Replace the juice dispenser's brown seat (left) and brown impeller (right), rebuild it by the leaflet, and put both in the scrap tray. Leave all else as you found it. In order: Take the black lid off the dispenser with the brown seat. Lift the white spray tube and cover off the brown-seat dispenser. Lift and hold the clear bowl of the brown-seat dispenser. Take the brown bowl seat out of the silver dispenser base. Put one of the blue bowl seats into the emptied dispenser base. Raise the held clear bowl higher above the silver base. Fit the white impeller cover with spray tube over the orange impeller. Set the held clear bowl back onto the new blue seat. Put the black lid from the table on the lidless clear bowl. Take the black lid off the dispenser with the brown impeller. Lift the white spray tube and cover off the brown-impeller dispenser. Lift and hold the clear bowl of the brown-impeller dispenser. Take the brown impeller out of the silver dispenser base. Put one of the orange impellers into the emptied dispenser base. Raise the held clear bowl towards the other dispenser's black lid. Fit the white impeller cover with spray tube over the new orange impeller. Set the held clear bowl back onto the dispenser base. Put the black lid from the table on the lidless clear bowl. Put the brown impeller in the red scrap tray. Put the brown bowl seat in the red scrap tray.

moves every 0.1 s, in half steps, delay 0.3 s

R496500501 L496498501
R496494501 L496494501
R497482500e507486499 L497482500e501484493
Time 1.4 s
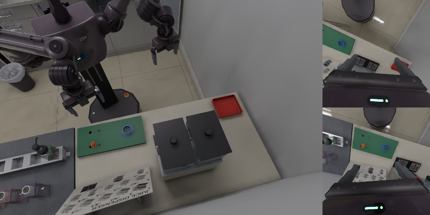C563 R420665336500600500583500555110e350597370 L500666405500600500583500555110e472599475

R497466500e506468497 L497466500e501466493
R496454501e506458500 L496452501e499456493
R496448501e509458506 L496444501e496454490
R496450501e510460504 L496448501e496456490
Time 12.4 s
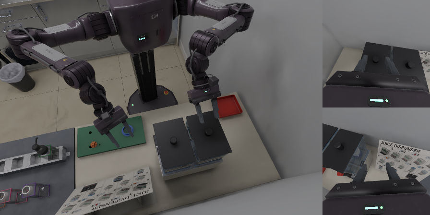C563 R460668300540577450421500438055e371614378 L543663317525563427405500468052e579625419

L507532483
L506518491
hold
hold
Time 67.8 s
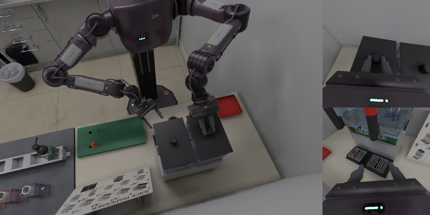C563 R488729344557560444430500429074e373662378 L544675310527566430406504468026e575622416

hold
hold
L500500502500500500517
hold
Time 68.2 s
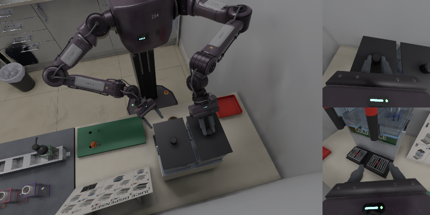C563 R488729345557560444430500429074e373662378 L545677311525563427405500467026e577623418

hold
hold
hold
hold
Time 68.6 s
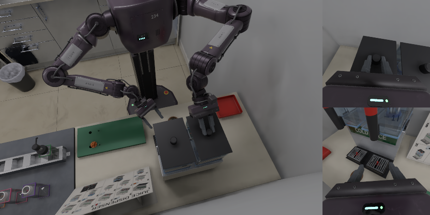C563 R488729345557560444430500429074e373662378 L545677311525563427405500467026e577623418

L498486510
L493468525
L487460532
L480460531500502500500
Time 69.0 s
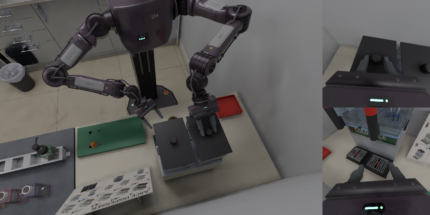C563 R488729344557560444430500429074e373662378 L544676311525563427405500467043e577623418

L463464521500506500500
L439470508500512500500e478478487
L421480498500516500508
L408484492500520500500
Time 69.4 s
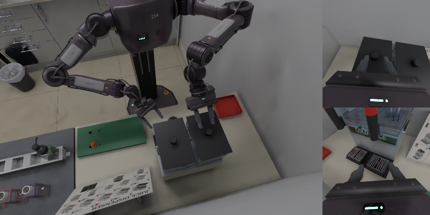C563 R488729345557560444430500429074e373662378 L539668317524563426405500470043e577619419

L407490485500520500500
L412498482498520500500
L426506481500516500500
L451512480500510500500
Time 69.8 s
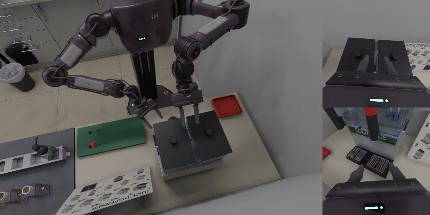C563 R488729344557560444430500429074e373662378 L517664314512563423401500485051e569616414

L475512485
L493506496
hold
hold
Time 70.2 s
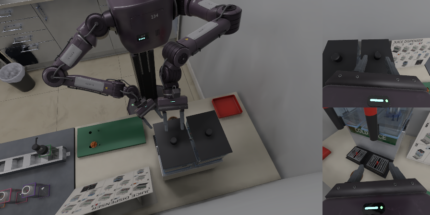C563 R488729344557560444430500429074e373662378 L507667310507563423400501491051e562618409

hold
L502512492
L502526480500502502500
L504530478
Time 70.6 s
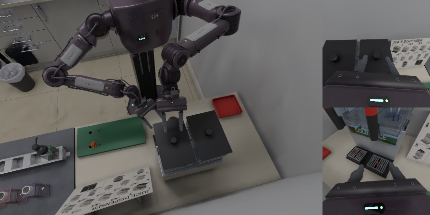C563 R488729345557560444430500429074e373662378 L507667310507563423400500492051e562618409

L504528480500502500462
L503524484
L503520486
L501510494
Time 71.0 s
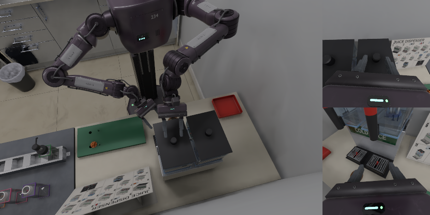C563 R488729344557560444430500429074e373662378 L508674304506563423400500493051e561621407

hold
L501498504
hold
hold
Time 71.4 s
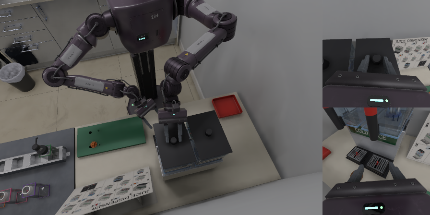C563 R488729344557560444430500429074e373662378 L508677302505563423400500493027e560623406

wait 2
L502480502
L505460503
L519448508
L538448512
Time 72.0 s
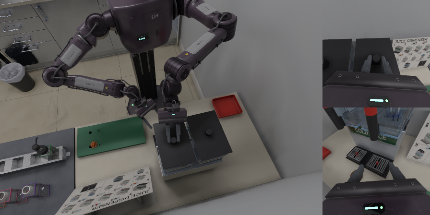C563 R488729344557560444430500429074e373662378 L508676302505563423400500493026e560622406

L564454515
L589462516
L600476518e558492546
L604484521
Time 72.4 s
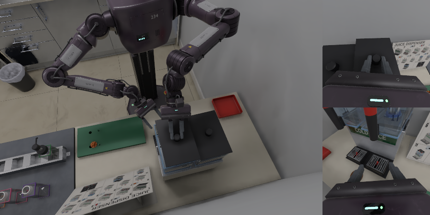C563 R488729344557560444430500429074e373662378 L514666303505563423400500493026e566618411

L604490521
L604494521
L604500521500498500500
L606502521
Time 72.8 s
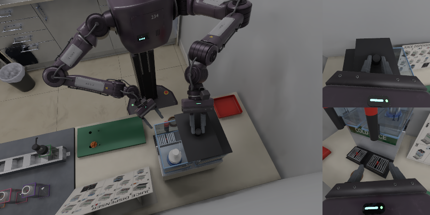C563 R488729345557560444430500429074e373662378 L536661307505563423400500493026e579618422

L606508521
L604514521e531512547
L598528522
R498496500 L590538520
